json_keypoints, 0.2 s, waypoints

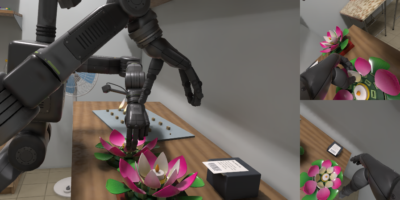R 329 -462 302, 0 0 -100, 100 0 0, 96, tips 15 -12 123, 21 106 124, 4 106 125, -13 107 122, -28 104 102. L 307 -175 83, 0 9 -100, 8 99 9, 20, tips 15 -29 124, 24 -64 126, 6 -64 125, -10 -41 63, -22 -40 57. Base. Camera 129 -1041 425, 26 94 -21, 97 -25 6
{"right": {"points": [329.3, -462.4, 422.2, 271.0, -462.3, 302.4, 387.0, -462.3, 302.1], "thumb": [15.0, -12.1, 123.1], "index": [21.1, 105.7, 124.2], "middle": [4.0, 106.3, 125.3], "ring": [-12.5, 106.7, 121.6], "little": [-28.1, 104.4, 102.2]}, "left": {"points": [306.8, -185.7, 202.6, 308.5, -154.7, 85.0, 305.4, -194.5, 81.3], "thumb": [15.3, -29.0, 124.3], "index": [24.2, -64.1, 125.7], "middle": [6.4, -64.0, 125.3], "ring": [-10.0, -41.0, 63.0], "little": [-22.3, -40.2, 57.1]}, "base": [0.0, 0.0, 0.000]}

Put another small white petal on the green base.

{"right": {"points": [329.5, -462.0, 422.2, 271.1, -462.1, 302.4, 387.1, -462.1, 302.0], "thumb": [14.9, -12.0, 123.1]}, "left": {"points": [306.1, -186.6, 209.7, 307.9, -155.5, 92.1, 304.8, -195.3, 88.4], "thumb": [15.3, -28.3, 124.3], "index": [24.2, -65.0, 125.7], "middle": [6.4, -64.5, 125.3], "ring": [-9.9, -41.0, 64.5], "little": [-22.0, -40.1, 57.9]}}
